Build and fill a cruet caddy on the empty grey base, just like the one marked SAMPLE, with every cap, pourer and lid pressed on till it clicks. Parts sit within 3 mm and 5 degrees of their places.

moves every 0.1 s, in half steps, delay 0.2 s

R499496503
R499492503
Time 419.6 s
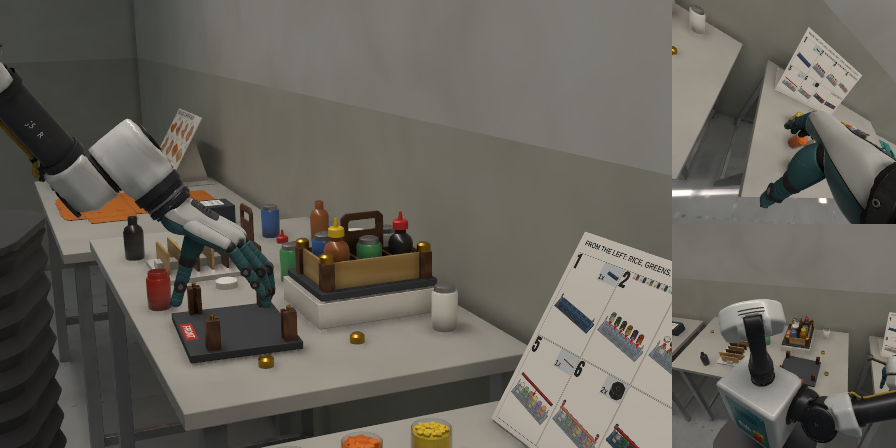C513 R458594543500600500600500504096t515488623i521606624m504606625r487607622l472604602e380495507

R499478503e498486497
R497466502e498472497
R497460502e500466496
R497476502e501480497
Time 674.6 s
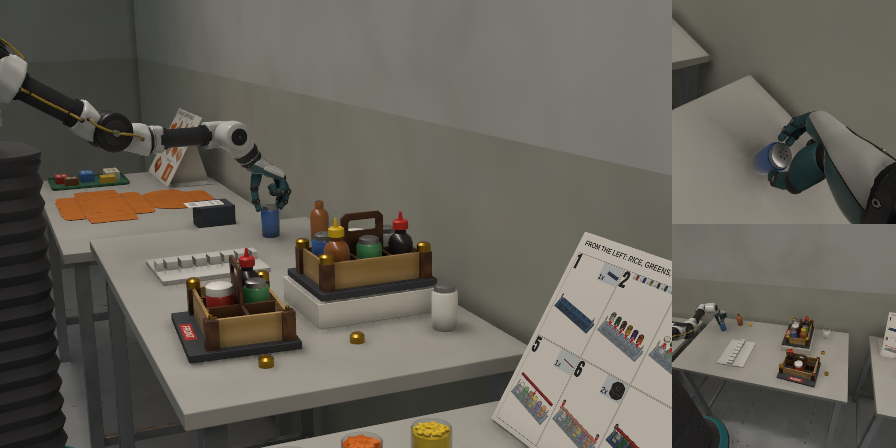C513 R452627849500600500584500554042t515518625i524575625m506575625r490540566l478539560e361569802

Rt500504500i500496500m500500499
Rt499500500i500495500m500501500
Rt500504499i500499500m500497499
Rt500508498i499497499m500495499r500500498l501500498
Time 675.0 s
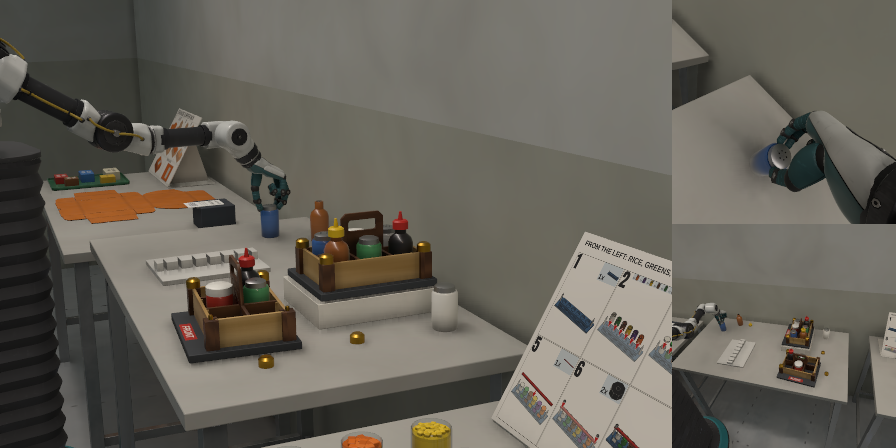C513 R452627849500600500584500554036t515521625i524571625m506572625r490540566l478539560e361569802

Rr500500497
Ri499497499m500495499l501500497
Rt501508499i500496500r500500497
Rt501509499m500494499r500500497l500500498
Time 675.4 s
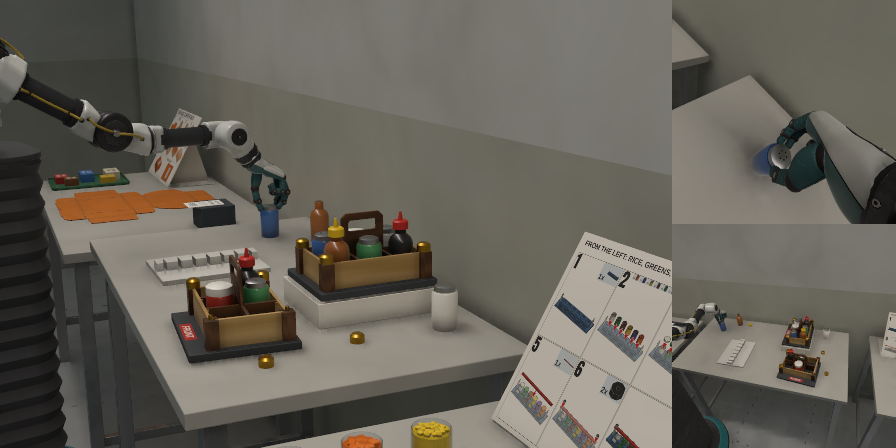C513 R452627849500600500584500554034t515522624i523570625m506572625r490540564l479539558e361569802

Rt501511498i500495499r500500497l500500498
Rt501513497i499494498m500493498r500500497l500500498
Rl502499501
Rt501512498i499495499
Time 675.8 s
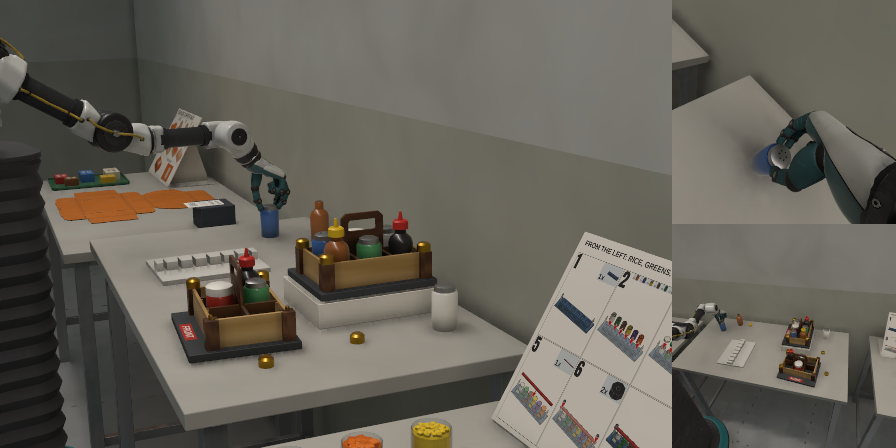C513 R452627849500600500584500554033t515522624i524569625m506571625r490540560l480539555e361569802

hold
Rl501499501
hold
Rl501499501
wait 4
R495482492500502500500
R490468480500504500500
R484458456500510500500
R473456432500516500500
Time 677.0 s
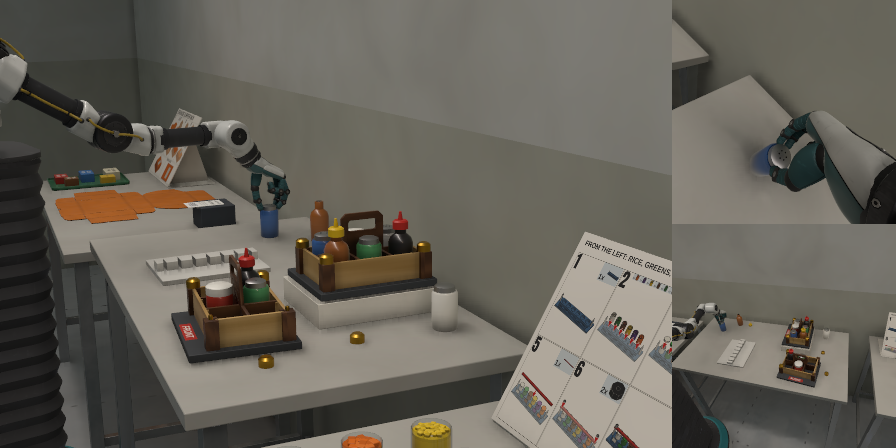C513 R452626848500600500584500554033t515522624i524569625m506571625r490540560l480537557e359572801

R468456412500522500500
R463452400500524500500
R465452404500522500500
R471460421498518501500
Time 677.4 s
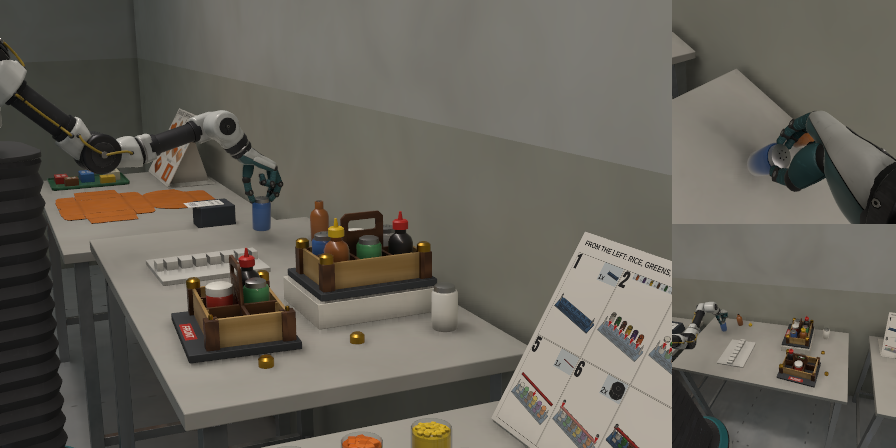C513 R446617833500600500591500542033t515523624i524569625m506571625r490540560l480537557e352586790

R481472451498514501500
R491484478
hold
hold
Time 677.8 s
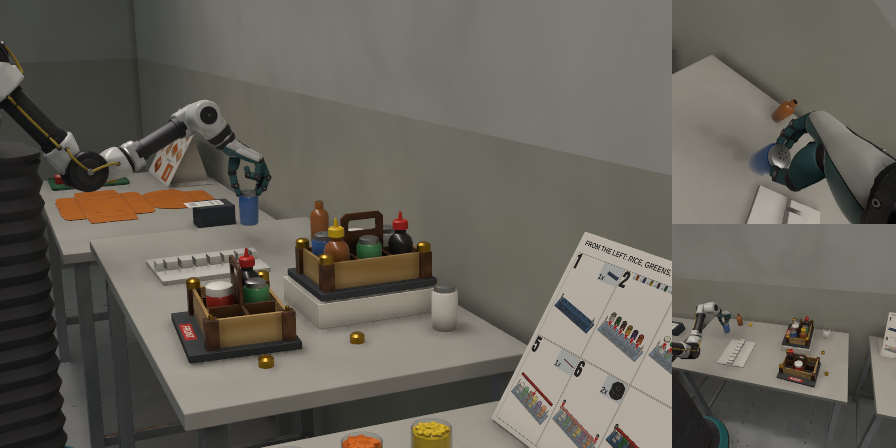C513 R441611818500600500595500531033t515523624i524569625m506571625r490540560l480537557e349590782

hold
B499499500
B498496500
B495491500
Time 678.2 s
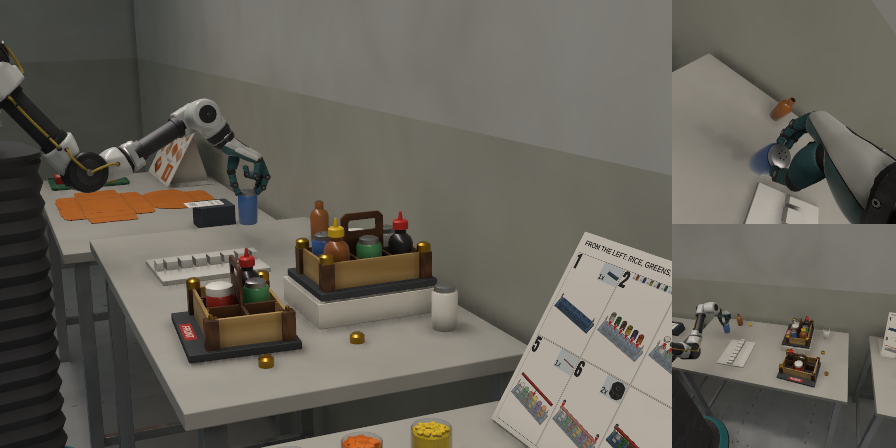C513 R441611818500600500595500531033t515523624i524569625m506571625r490540560l480537557e349590782

B492486500
B490482500
B488478499
B486474499
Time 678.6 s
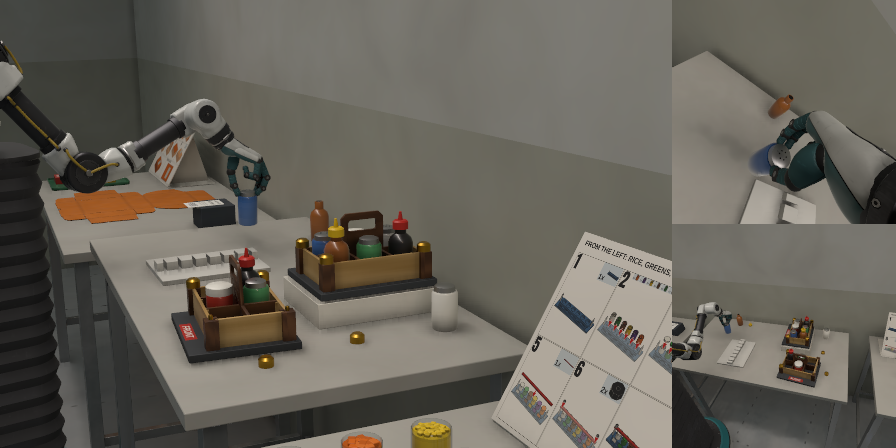C513 R442611813500600500595500531033t515523624i524569625m506571625r490540560l480537557e350590775

B484470499
B482467500
B481465500
B479462499
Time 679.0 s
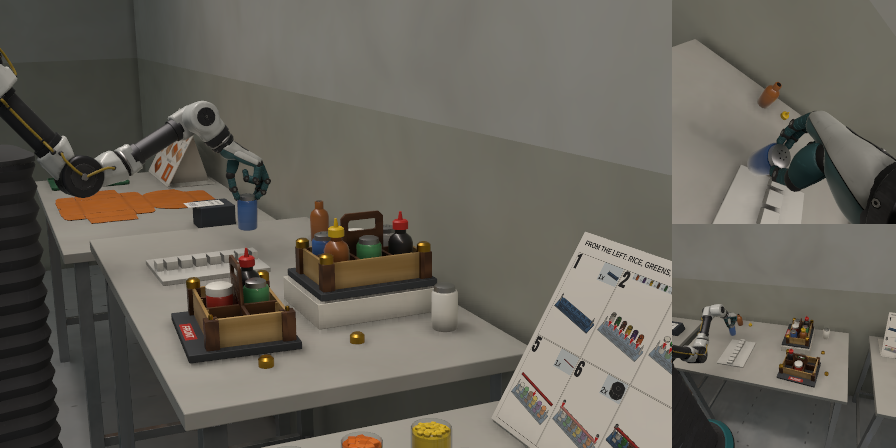C513 R443611799500600500595500531033t515523624i524569625m506571625r490540560l480537557e351590761

B478461499
B478460499
R497496502 B477458499
B477458499
